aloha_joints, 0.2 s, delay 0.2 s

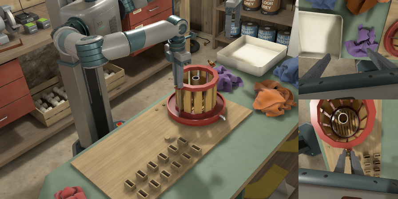R joints 107 34 -99 100 -76 88 6, 606 -164 214, 0 0 -100, 85 -52 0, 16. L joints 108 45 -97 83 102 -97 38, 666 340 257, 0 0 -100, 0 -100 0, 128. Torso joints 655. Base. Camera 1143 -1193 967, -46 68 -58, 86 51 -9
[1.893, 0.789, -1.698, 1.456, 1.783, -1.697, 0.667, 1.00, 1.871, 0.601, -1.723, 1.747, -1.327, 1.544, 0.103, 0.13, 0.655, 0.000, 0.000, 0.000]

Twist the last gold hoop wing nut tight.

[1.893, 0.788, -1.698, 1.455, 1.783, -1.697, 0.667, 1.00, 1.872, 0.601, -1.727, 1.747, -1.326, 1.543, 0.131, 0.39, 0.654, 0.000, 0.000, 0.000]
